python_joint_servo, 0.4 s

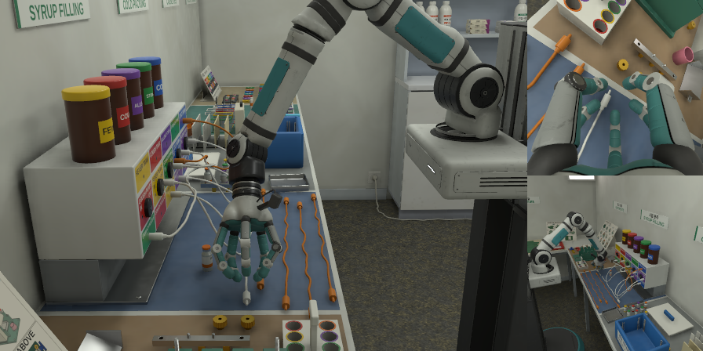R joints -14 44 106 69 43 -27, 552 288 864, -1 65 -76, 95 -22 -20, 48, tips 0 -32 146, 31 -11 146, 18 26 146, -19 26 146, -31 -10 145. Torso joints 697. Base. Camera 496 1192 1375, 2 -94 -33, -100 -2 -2
arm.servo_j([-0.245, 0.776, 1.851, 1.205, 0.747, -0.471])
arm.gripper.move(0.048)
arm.move_thumb(0.000, -0.032, 0.146)
arm.move_index(0.031, -0.011, 0.146)
arm.move_middle(0.018, 0.026, 0.146)
arm.move_ring(-0.019, 0.026, 0.146)
arm.move_little(-0.031, -0.010, 0.145)
torso.move(0.697)
base.move(0.000, 0.000, 0.000)

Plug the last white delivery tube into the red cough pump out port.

arm.servo_j([-0.397, 0.674, 1.786, 0.513, 0.627, 0.292])
arm.gripper.move(0.056)
arm.move_thumb(0.000, -0.036, 0.146)
arm.move_index(0.034, -0.011, 0.146)
arm.move_middle(0.021, 0.029, 0.146)
arm.move_ring(-0.021, 0.029, 0.146)
arm.move_little(-0.034, -0.011, 0.145)
